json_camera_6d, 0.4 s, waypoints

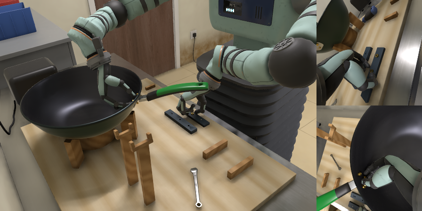R -73 -16 737, 89 45 6, -45 88 15, 10, tips 12 28 105, 18 51 105, 4 51 105. L 105 31 881, 8 88 46, 99 -11 4, 9, tips 14 -24 90, 15 -54 92, 5 -36 62. Base. Camera 1397, -7 -83 -56
{"right": {"position": [-0.073, -0.016, 0.737], "rotation": [-0.015, 0.156, -0.988, -0.450, 0.881, 0.146], "gripper": 0.010, "thumb": [0.012, 0.028, 0.105], "index": [0.018, 0.051, 0.105], "middle": [0.004, 0.051, 0.105]}, "left": {"position": [0.105, 0.031, 0.881], "rotation": [-0.083, -0.456, 0.886, 0.993, -0.112, 0.036], "gripper": 0.009, "thumb": [0.014, -0.024, 0.090], "index": [0.015, -0.054, 0.092], "middle": [0.005, -0.036, 0.062]}, "base": [0.000, 0.000, 0.000]}

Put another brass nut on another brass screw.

{"right": {"position": [-0.073, -0.016, 0.737], "rotation": [-0.015, 0.156, -0.988, -0.450, 0.881, 0.146], "gripper": 0.000, "thumb": [0.012, 0.036, 0.105], "index": [0.018, 0.047, 0.105], "middle": [0.004, 0.045, 0.105]}, "left": {"position": [0.106, 0.032, 0.882], "rotation": [-0.083, -0.456, 0.886, 0.993, -0.113, 0.035], "gripper": 0.008, "thumb": [0.015, -0.025, 0.090], "index": [0.015, -0.055, 0.091], "middle": [0.005, -0.036, 0.062]}, "base": [0.001, 0.000, 0.001]}
